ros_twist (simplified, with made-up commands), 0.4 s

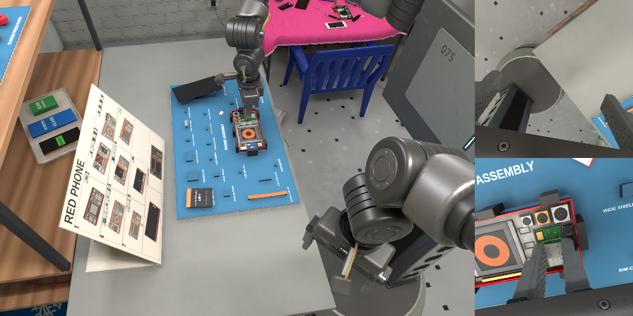R 410 -393 49, 0 1 -100, -8 -100 -1, 18. L 401 189 245, 0 0 -100, 59 -81 0, 110. Base. Camera 623 349 836, -14 -58 -80, -97 23 0

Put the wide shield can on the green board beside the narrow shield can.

right_twist: {linear: {x: -0.002, y: 0.000, z: -0.007}, angular: {x: -0.01, y: -0.02, z: 0.02}}
right_gripper: {position: 0.033}
left_twist: {linear: {x: 0.000, y: 0.000, z: 0.000}, angular: {x: 0.00, y: 0.00, z: 0.00}}
left_gripper: {position: 0.110}
cmd_vel: {linear: {x: 0.000, y: 0.000}, angular: {z: 0.000}}
